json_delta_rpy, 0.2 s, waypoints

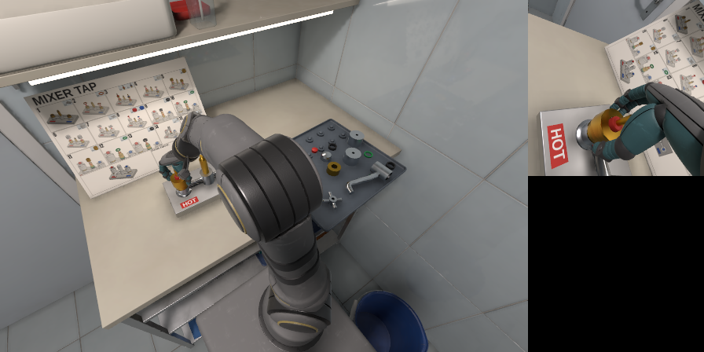R 483 73 82, -1 -1 -100, 82 57 -2, 47, tips 13 9 104, 20 69 106, 6 69 105. Base. Head -34 50. Camera 3 115 591, 53 -36 -76, -56 -83 0

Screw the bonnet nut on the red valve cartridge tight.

{"arm": {"position": {"x": 1.2, "y": 1.0, "z": 0.8}, "rotation": {"roll": 0.6, "pitch": -0.8, "yaw": 34.5}, "thumb": {"thumb_x": -0.4, "thumb_y": -0.3, "thumb_z": 0.0}, "index": {"index_x": 0.0, "index_y": 0.2, "index_z": 0.0}}, "base": {"forward": 0.0, "left": 0.1, "turn_left": 0.0}, "head": {"pan": -0.1, "tilt": 0.0}}
